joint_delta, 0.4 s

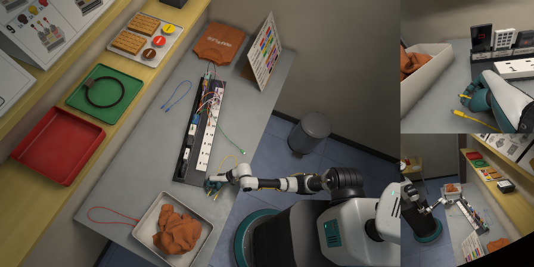R joints -2 13 107 24 -49 45, 496 -227 13, 34 60 -72, 88 -48 0, 0, tips 17 37 124, 17 55 125, 6 44 72, -10 40 64, -21 39 58. Torso joints 366. Base. Camera 560 107 1352, 0 -45 -89, -100 -3 2

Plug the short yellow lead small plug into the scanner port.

R516505544484436467500t499510497i501491497m500500495r500500495l501501496 B500500500
